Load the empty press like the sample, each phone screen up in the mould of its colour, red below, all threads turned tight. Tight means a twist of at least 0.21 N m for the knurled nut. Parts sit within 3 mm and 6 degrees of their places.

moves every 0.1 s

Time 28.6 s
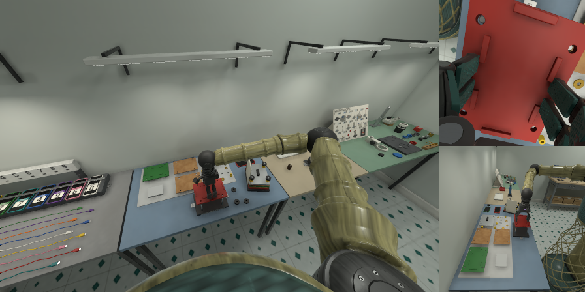C539 R488675371500600499471501596088e605591371

R499505499
R499503499
R500501500
hold
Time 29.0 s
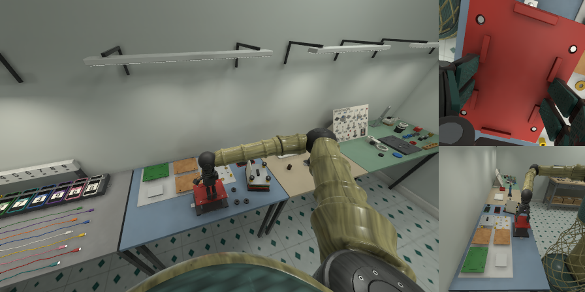C539 R488677371501600499471501596088e605592371

hold
hold
R499503500
R499507500
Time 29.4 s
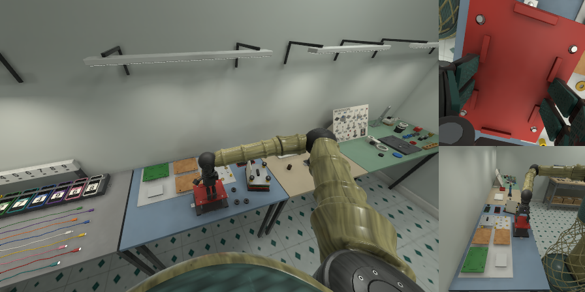C539 R487678371501600499471501596088e604592372

R500508500
R500506500
R500505499
R500505499
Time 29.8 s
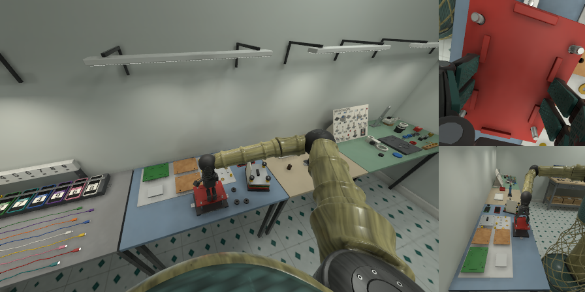C539 R488681371501600499471501596088e604593372

hold
hold
hold
R500506499
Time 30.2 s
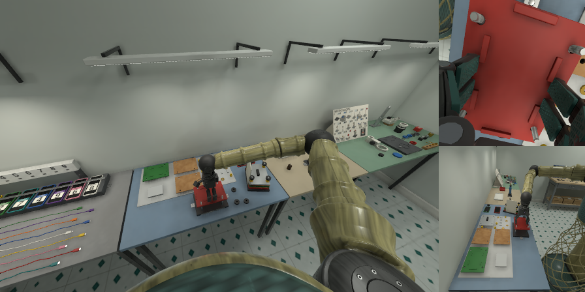C539 R488682371500600499471501596088e604594372

R499514499
R499521500
R500523500e497513499
R500522500e498515498
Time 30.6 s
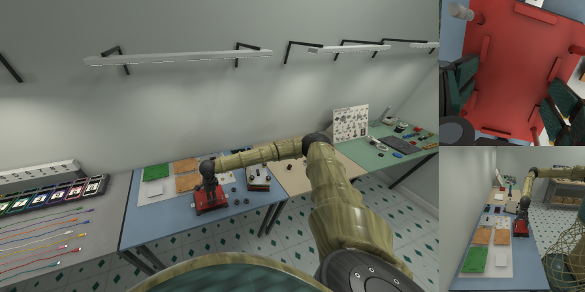C539 R488692371501600499471501596088e603598371

R500519499
R500514500
R500511500501500500512
hold
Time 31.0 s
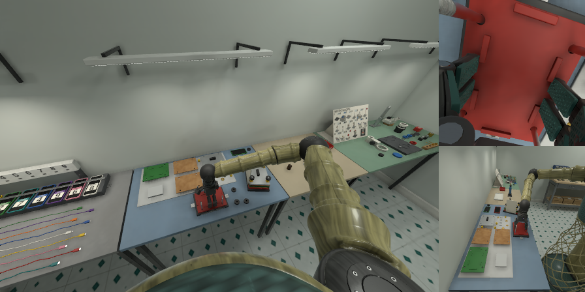C539 R488698371501600500471500596088e601602371

R500501499
hold
hold
hold
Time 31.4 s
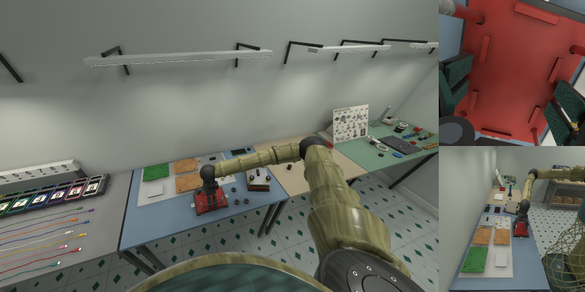C539 R488698371501600500471500596100e601602371

hold
hold
R500491500
R500482500
R499472500
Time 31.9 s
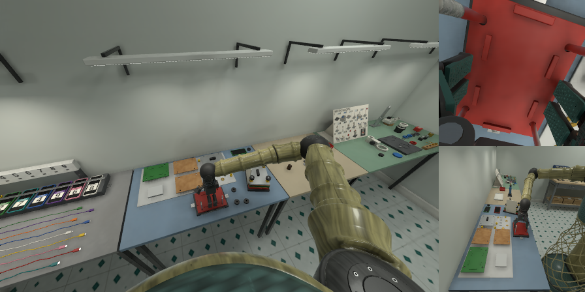C539 R488694371500600500471500596100e602599371

R500466500500500500482e506485500
R502458504e509482499
R508457510e512480497
R517465522
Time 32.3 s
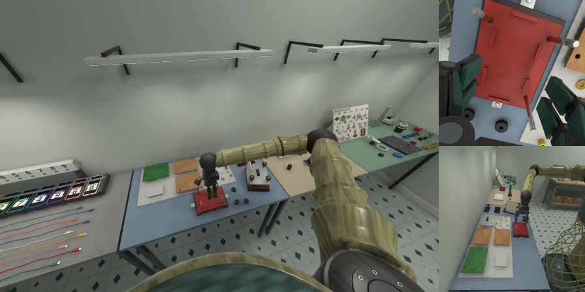C539 R489677373500600500471500596082e607591371

R525476533
R530484538
R532485541e523490488
R531486540e522493488
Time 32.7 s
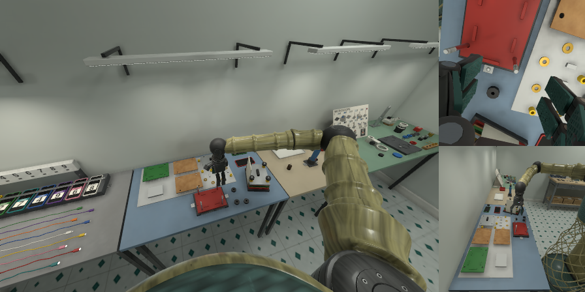C539 R502668389500600500471500596082e617585366

R531486540e519493489
R531485540e516493490
R530486539
R530486539
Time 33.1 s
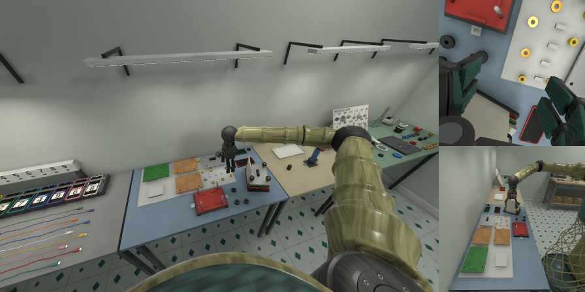C539 R515663407500600500471500596082e625583361

R531486540
R531486540
R530487540e506496496
R531491540e503499498
